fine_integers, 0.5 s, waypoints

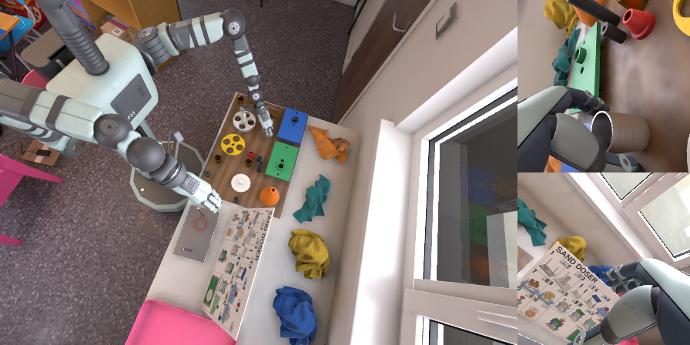R 531 -183 1207, 0 0 -100, 100 0 0, 81, tips 13 -10 103, 18 89 104, 3 90 105, -11 90 102. L 525 333 790, 16 21 -97, -79 61 0, 59, tips 13 -3 104, 20 -75 105, 5 -75 105, -9 -34 55. Base. Camera 687 -287 1829, -8 35 -93, 89 45 10
53076,-18295,120660,-22210,-22209,32,8060,1251,-1033,10330,1776,8898,10428,329,8962,10528,-1056,8989,10218,52486,33322,79039,-12799,26039,1709,5918,1286,-331,10446,1961,-7486,10549,534,-7532,10525,-865,-3369,5500,0,0,0

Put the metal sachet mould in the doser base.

53101,-18279,120652,-22211,-22209,12,8060,1251,-1032,10330,1776,8897,10428,329,8961,10529,-1056,8988,10219,52492,33336,79048,-12802,26038,1712,4277,1296,-1237,10447,1957,-6735,10548,530,-6591,10527,-865,-3370,5491,0,0,0
